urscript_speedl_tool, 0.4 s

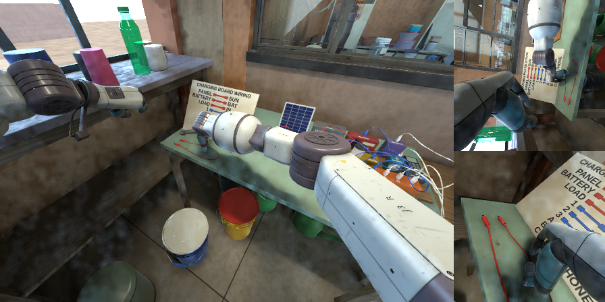R -125 588 708, 0 100 2, -10 -2 99, 9, tips 24 37 133, 26 79 134, 9 54 93. L -327 280 530, -30 69 66, -84 13 -52, 11, tips 22 -36 153, 24 -80 155, 9 -54 93. Base. Camera 586, 0 66 75, 100 0 0

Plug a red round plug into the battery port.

speedl(in_tool([-0.001, -0.001, 0.008, -0.03, 0.00, 0.00]), a=5) # right
rq_move(252) # right
set_thumb([0.000, 0.008, -0.003]) # right
set_index([0.001, -0.015, 0.000]) # right
set_middle([0.000, 0.000, 0.000]) # right
speedl(in_tool([0.000, 0.000, 0.000, 0.00, 0.00, 0.00]), a=5) # left
rq_move(231) # left
set_thumb([0.000, 0.000, 0.000]) # left
set_index([0.000, 0.000, 0.000]) # left
set_middle([0.000, 0.000, 0.000]) # left
set_base([0.000, 0.000, 0.000])
